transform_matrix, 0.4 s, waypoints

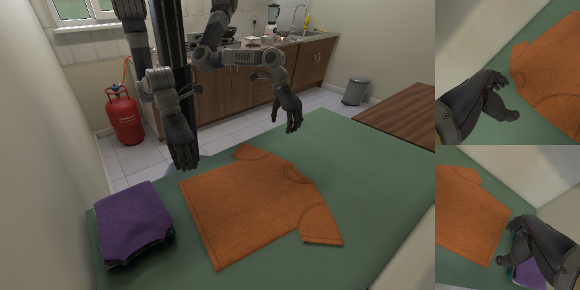R 545 -258 954, 0 0 -100, 99 -12 0, 69, tips 15 5 124, 21 90 126, 4 88 126, -12 90 122, -28 90 109. L 583 116 955, -1 0 -100, -99 12 1, 69, tips 15 -5 125, 21 -88 126, 4 -90 125, -12 -88 121, -27 -90 109. Base. Camera 983 -431 1354, -66 43 -61, 56 83 -2
right matrix: 0.120 0.993 -0.004 0.545 0.993 -0.120 0.004 -0.258 0.004 -0.004 -1.000 0.954; gripper: 0.069; thumb: 0.015 0.005 0.124; index: 0.021 0.090 0.126; middle: 0.004 0.088 0.126; ring: -0.012 0.090 0.122; little: -0.028 0.090 0.109
left matrix: -0.120 -0.993 -0.007 0.583 -0.993 0.120 0.001 0.116 -0.001 0.008 -1.000 0.955; gripper: 0.069; thumb: 0.015 -0.005 0.125; index: 0.021 -0.088 0.126; middle: 0.004 -0.090 0.125; ring: -0.012 -0.088 0.121; little: -0.027 -0.090 0.109
base: 0.000 0.000 0.000

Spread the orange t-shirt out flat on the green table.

right matrix: 0.126 0.992 -0.003 0.556 0.992 -0.126 -0.004 -0.276 -0.004 -0.003 -1.000 0.888; gripper: 0.063; thumb: 0.015 0.009 0.125; index: 0.021 0.086 0.126; middle: 0.004 0.085 0.125; ring: -0.012 0.085 0.122; little: -0.027 0.087 0.109
left matrix: -0.125 -0.992 -0.001 0.604 -0.992 0.125 0.001 0.104 -0.001 0.001 -1.000 0.887; gripper: 0.061; thumb: 0.015 -0.008 0.125; index: 0.021 -0.086 0.126; middle: 0.004 -0.085 0.125; ring: -0.012 -0.085 0.122; little: -0.027 -0.088 0.109
